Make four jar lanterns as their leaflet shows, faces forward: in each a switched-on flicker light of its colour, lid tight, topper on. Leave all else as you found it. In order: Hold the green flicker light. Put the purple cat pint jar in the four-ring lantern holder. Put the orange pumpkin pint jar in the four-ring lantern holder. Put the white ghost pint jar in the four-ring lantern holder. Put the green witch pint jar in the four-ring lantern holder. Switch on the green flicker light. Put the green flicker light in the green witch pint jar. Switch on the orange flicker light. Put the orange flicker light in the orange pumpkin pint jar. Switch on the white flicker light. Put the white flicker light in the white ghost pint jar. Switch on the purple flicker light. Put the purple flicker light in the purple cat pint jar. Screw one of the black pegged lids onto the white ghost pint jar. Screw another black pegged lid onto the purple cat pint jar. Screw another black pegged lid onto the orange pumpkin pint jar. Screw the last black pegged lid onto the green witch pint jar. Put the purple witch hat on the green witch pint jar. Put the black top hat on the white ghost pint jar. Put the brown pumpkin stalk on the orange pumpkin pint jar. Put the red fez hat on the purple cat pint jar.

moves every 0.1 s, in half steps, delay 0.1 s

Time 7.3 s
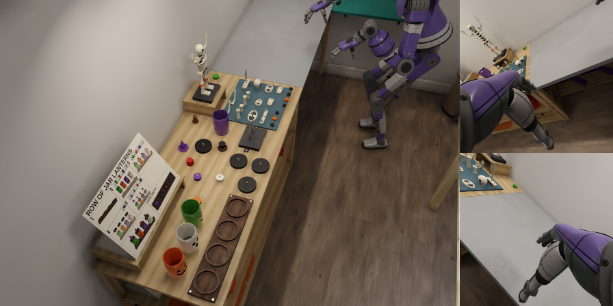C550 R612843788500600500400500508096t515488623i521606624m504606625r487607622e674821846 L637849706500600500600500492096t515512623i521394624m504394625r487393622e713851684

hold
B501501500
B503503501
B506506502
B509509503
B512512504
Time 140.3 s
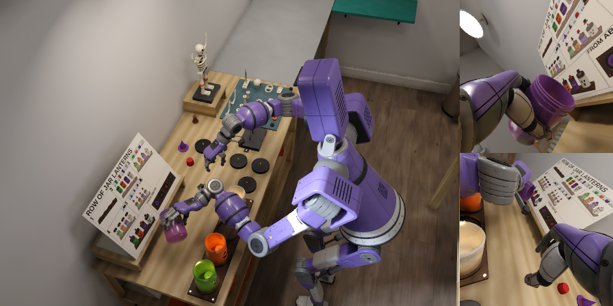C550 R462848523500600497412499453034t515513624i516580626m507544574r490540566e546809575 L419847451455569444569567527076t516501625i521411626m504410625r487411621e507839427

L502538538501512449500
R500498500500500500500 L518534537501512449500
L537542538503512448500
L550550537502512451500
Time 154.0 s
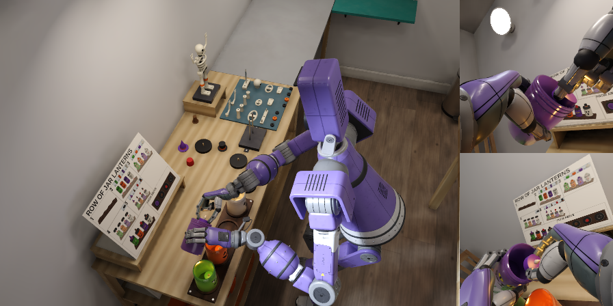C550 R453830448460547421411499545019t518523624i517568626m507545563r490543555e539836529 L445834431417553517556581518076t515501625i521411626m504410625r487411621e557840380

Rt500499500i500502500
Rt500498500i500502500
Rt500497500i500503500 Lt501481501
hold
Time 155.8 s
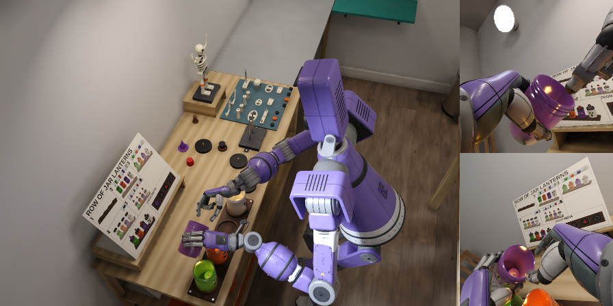C550 R454829450460547421410499544025t515519624i516574626m506544573r490541565e539836533 L442835428416552518555581521075t516501625i521411625m504410625r487411621e557842383

R537486596527476502500e510450622 L481490559535476494500
R540492610538468502500e517428638 L492480596536474486500
R545498621545462501500e527410640 L503478617536474480500
R548498624551456503500e536396632 L521478627539478479500e447524634
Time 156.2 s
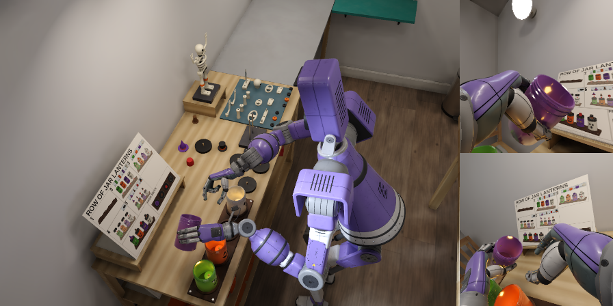C550 R462827470471561426405491529025t515519624i516574626m506544574r490541566e542827555 L437834438415551516551570549075t516501625i521411625m504410625r487411621e550851402

R548500624551456503500e545396615 L540488617540482479500e448506589
R548500622551456501500e552398596 L562500598542486482500t499482501e465500551
R545500619549458500500e554410575 L578518576543488485500e492500525
R547502620551456503500e558422560 L587546547543490489500e517502490
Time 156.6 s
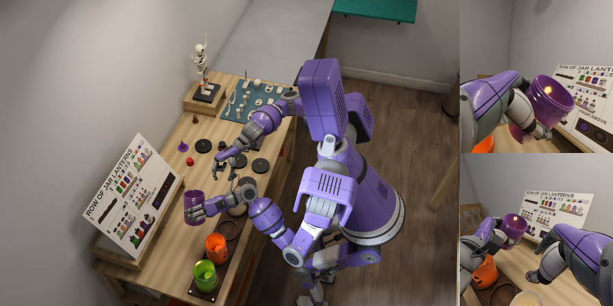C550 R472828496489584446401484496025t515519624i516574626m506544574r490541566e550807579 L445831462421557520551545573075t515501625i521411625m504410625r487411621e540854423

R548502618549456502500e559436547 L586568521541490495500e535502456
R548502618549458500500e556446537 L580594493541488499500e564502441
R546502613549460502500e553456529 L570606474540486503500e585500443
R539506593540466501500 L558600467533484504500e583496453
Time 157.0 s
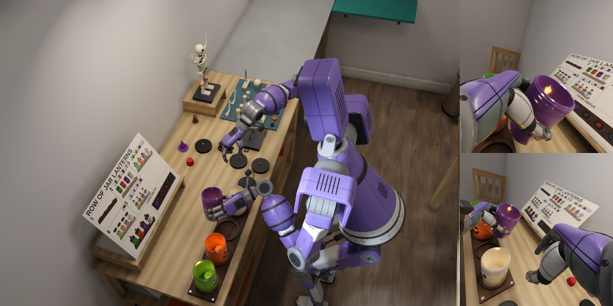C550 R482828522499597477408490462025t515519624i516574626m506544574r490541566e563793590 L462844468421553530546518587075t515501625i521411625m504410625r487411621e548855417

R529504569530474499500 L546580471526486506500
R517502545518484498500 L530556478517490505500
R508502523509492499500 L517534485510494502500
L507512492504496501500
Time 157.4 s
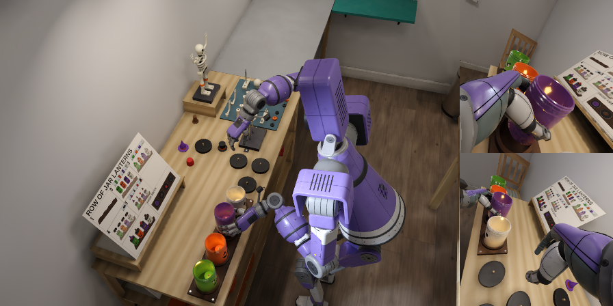C550 R488829537500600498417499445025t515519624i516574626m506544574r490541566e570788593 L471860463416544532537503593075t514501625i521411625m504410625r487411621e561854410

Lt502482501m500504500
hold
hold
L499500502501500498500
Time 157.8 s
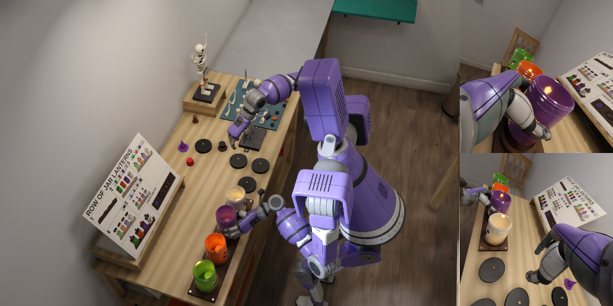C550 R489829539500600500418500443025t515519624i516574626m506544574r490541566e570788593 L472863462415542531535501594075t515501625i521411625m504410625r487411621e563853409

L497504501
L497510501
L500516500503500499500
L500520500
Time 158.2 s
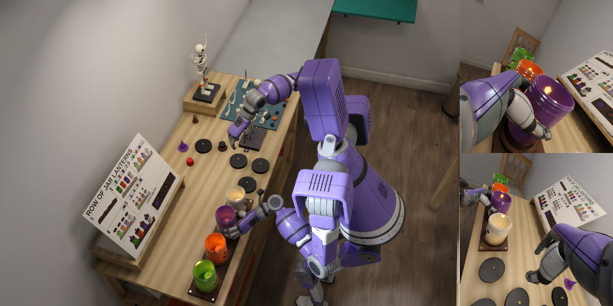C550 R489829539500600500418500443025t515519624i516574626m506544574r490541566e570788593 L472864462415542532535501594075t515501625i521411625m504410625r487411621e563853410

L500522500
L500518500
L502516501t501487502i500508501m500503500r500503500
L502510501t500496501i500503500m500501500r500501500
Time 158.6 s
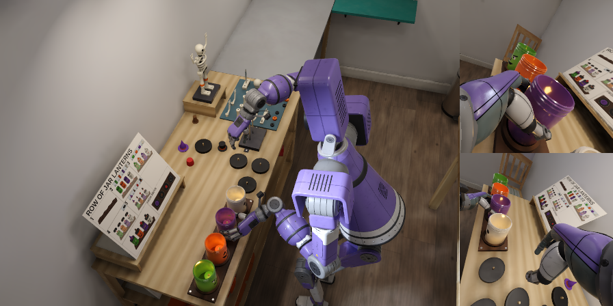C550 R489829538500600500418500443025t515519624i516574626m506544574r490541566e570788593 L472868462415542532535499594075t515501625i521411625m504410625r487411621e563853410

Lt500501500i500499500m500499500r500499500
Lr500498500
Lt500501500i500498500m500498500r500498500
Lt501501500i500497500m500497500r500497500
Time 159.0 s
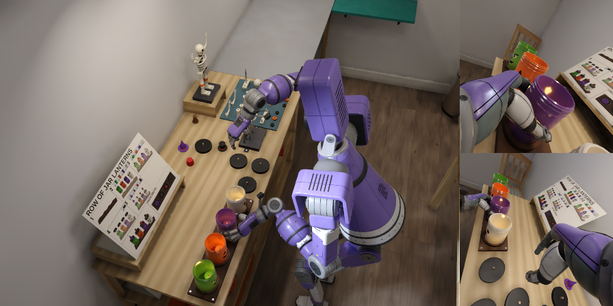C550 R489829538500600500418500443025t515519624i516574626m506544574r490541566e570788593 L472869462415542532535499594079t514503625i521409626m504409625r487410621e563853410

Lt501505499i500493500m500492500r500493500
Lt501508498i500490500m500490500r501491500
Lr501492500
Lt500502500r500494500
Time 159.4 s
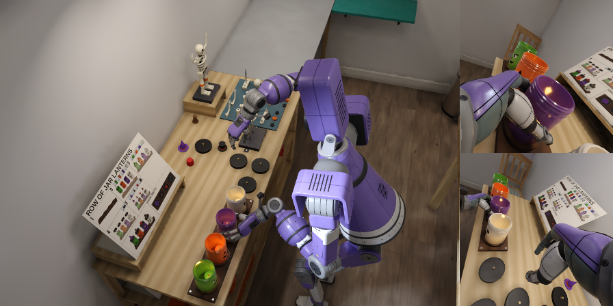C550 R489829538500600500418500443025t515519624i516574626m506544574r490541566e570788593 L472869462415542532535499594093t515508624i521401626m504401625r487402622e563853410

Lt500498501r500497500
hold
hold
hold
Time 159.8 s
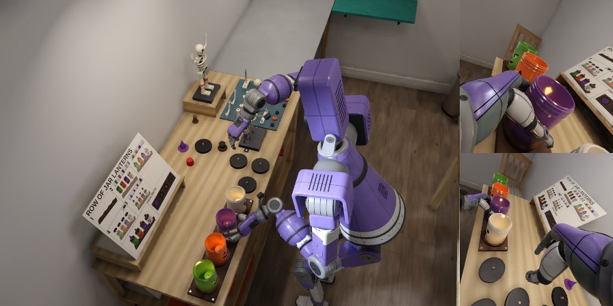C550 R489829538500600500418500443025t515519624i516574626m506544574r490541566e570788593 L472869462415542532535499594096t515509624i521398625m504398625r488397622e563853410

hold
Rt500497501i500505501m500500505r500499501
Rt500487501i501513501m499504521r500498513
Rt500477500i502521500m498525542r499508537
Rt500475499i504524498m498548543r497545552
Rt500482497i503515498m499555526r498561539
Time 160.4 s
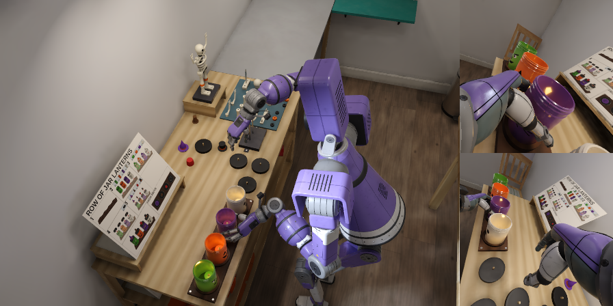C550 R489829539500600500418500443047t515506626i517588627m505549600r490539584e570788593 L472869462415542532535499594096t515509624i521398625m504398625r488397622e563853410

Rt500491498i503509498m500532509r499549514
Ri502503499m500518500r500524500
Rm500507499r500512498
R499500502
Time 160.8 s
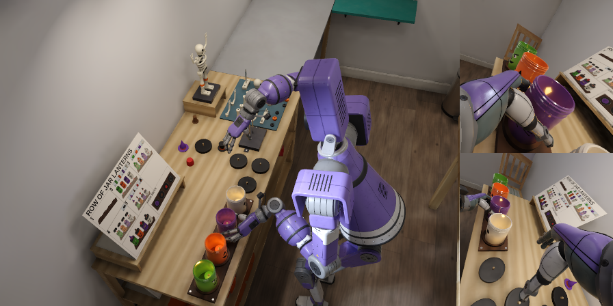C550 R489829539500600500418500443096t515489623i520605625m504600627r488598623e570788593 L472869462415542532535499594096t515509624i521398625m504398625r488397622e563853410

R493506508500506500500 L503492499
R482516519500514500500 L508482497
R465534535500526500500 L516464493
R448548555500540500500 L523452492
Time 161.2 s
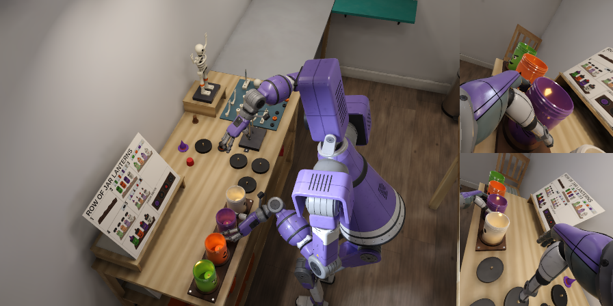C550 R487831540500600500415500447096t515488623i521606624m504606625r488607622e570789593 L473867462415542532535499594096t515509624i521398625m504398625r488397622e564853409

R434562569500550500500 L523450490
R426570578502558501500 L520458493e506498490
R422574583502560501500 L512472496
R419574584501560503500 L505486498
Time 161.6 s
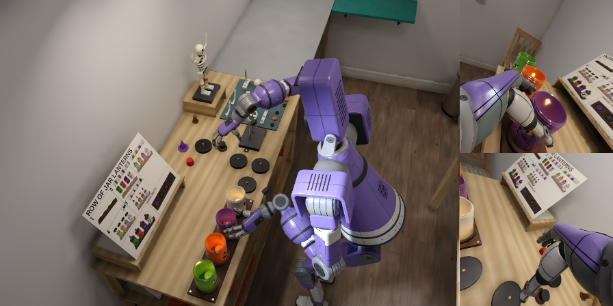C550 R475843553501600500403501477096t515488623i521606624m504606625r488607622e566794591 L477858460416543532535499594096t515509624i521398625m504397625r488397622e566853408

R420572582501560503500e446532468
R419574584501562503500e436532460 L500498500
R421572581504560501500e430532449
R426572578504558501500e422532437
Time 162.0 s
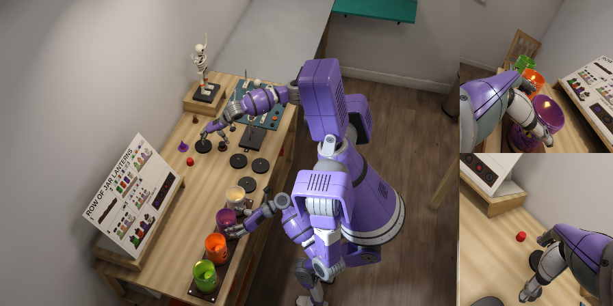C550 R460856568501600499401501515096t515488623i521606624m504606625r488607622e554801584 L478856460415543532535499594096t515509624i521398625m504397625r488397622e566853407

R434560569502552501500e421524432
R448548555501540503500e431516434
R466532536503526503500
R482514519504514501500 L500500500
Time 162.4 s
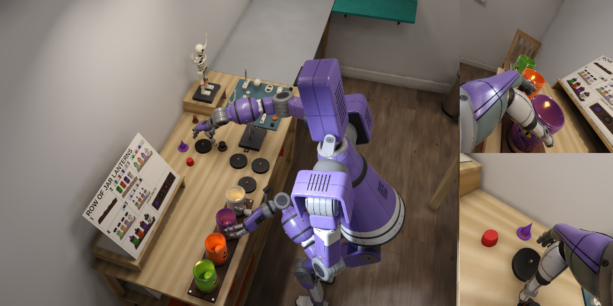C550 R445871584501600499415501553096t515488623i521606624m504606625r488607622e539806571 L478856460415543532535499594096t515509624i521398625m504397625r488397622e566853407

R493506508502506501500
hold
hold
hold
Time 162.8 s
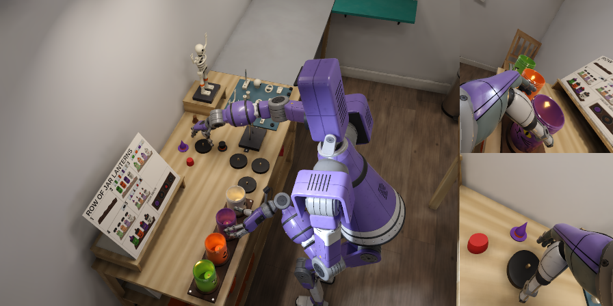C550 R442873587500600500419500558096t515488623i521606624m504606625r488607622e535806566 L478856460415542532535499594096t515509624i521398625m504397625r488397622e566852407

R500506500
R500514500t500502501i500493501m500497500r500497500
R501530498t500505501i500491501m500495500r500495500
R501540498i500493501m500495500r500495500
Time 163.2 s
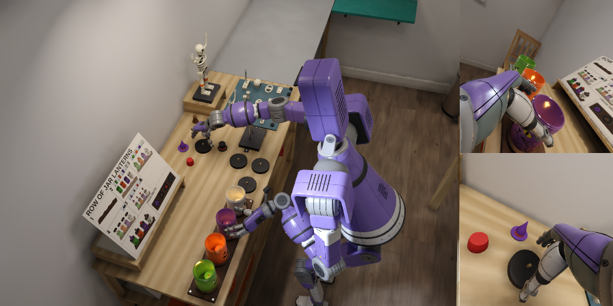C550 R442875587500600500419500558096t515489623i521601625m504604625r488605622e535807566 L478856460415542532535499594096t515509624i521398625m504397625r488397622e566852407

R501544498t500507501i500494500m500495500r500495500
R500538500i500495500m500495500r500495500
R500526500i500495500m500495500r500495500
R502516501i500499500m500495500r500495500
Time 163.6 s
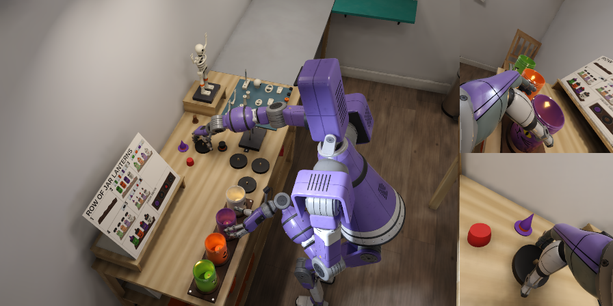C550 R442882587500600500419500558086t515495624i521595625m504598625r488598622e533810561 L478856460415542532535499594096t515509624i521398625m504397625r488397622e566852407

Rt500497499m500495500r500495500
R500504500t500499500i500497501m500499500r500494500
R500502500t500514503i500490501m500498500r500495500
Rt501530503i499484501m500495500
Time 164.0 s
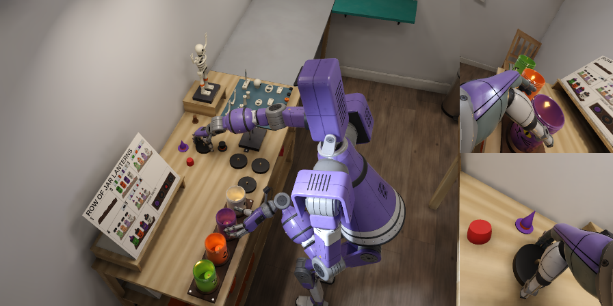C550 R442884587500600500419500558086t515493624i521594625m504594625r488591622e532810559 L478856460415542532535499594096t515509624i521398625m504398625r488397622e566852407

Rt502540501i499479500m500491500
Rt502537500
R500500500i499478500m500490500r500494500 L503500499
R500494500t501535500 L513500494
R500484500i499477500 L526500489
